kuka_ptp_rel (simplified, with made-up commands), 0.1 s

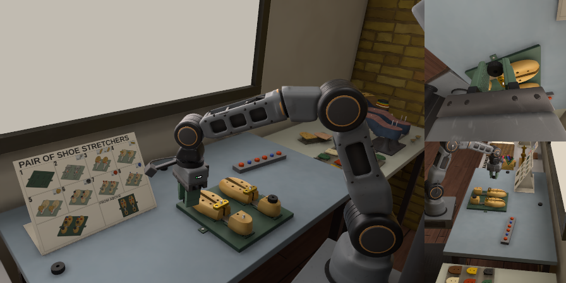R joints -29 18 96 0 66 -41, 459 218 112, 0 1 -100, 94 -34 0, 28. Torso joints 327. Base. Camera -50 773 600, 57 -72 -40, -77 -64 5

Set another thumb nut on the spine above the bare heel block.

PTP_REL {A1 0.11, A2 -1.85, A3 2.52, A4 -0.27, A5 -0.56, A6 -8.51}
GRIP(18.1)
